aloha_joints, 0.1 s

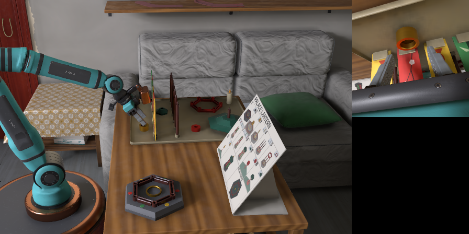R joints -32 -24 138 -17 32 26, 459 210 61, 56 18 -81, -30 96 0, 62. Base. Camera 944 -1379 931, -18 87 -46, 98 21 0
[-0.560, -0.416, 2.404, -0.289, 0.557, 0.459, 0.56, 0.000, 0.000, 0.000]

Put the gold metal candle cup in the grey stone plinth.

[-0.561, -0.414, 2.411, -0.296, 0.549, 0.468, 0.56, 0.000, 0.000, 0.000]
